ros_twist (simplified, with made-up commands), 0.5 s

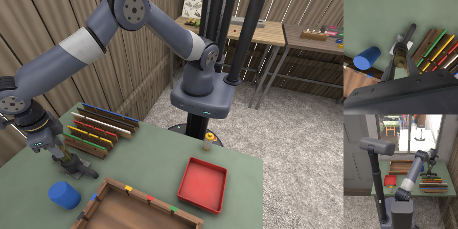R 588 -309 128, 0 0 -100, -69 -73 -1, 32. Base. Camera 715 136 590, -64 -26 -72, -38 92 0

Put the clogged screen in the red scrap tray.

twist: {linear: {x: 0.001, y: 0.001, z: 0.049}, angular: {x: 0.00, y: 0.00, z: 0.00}}
gripper: {position: 0.026}
cmd_vel: {linear: {x: 0.000, y: 0.000}, angular: {z: 0.000}}
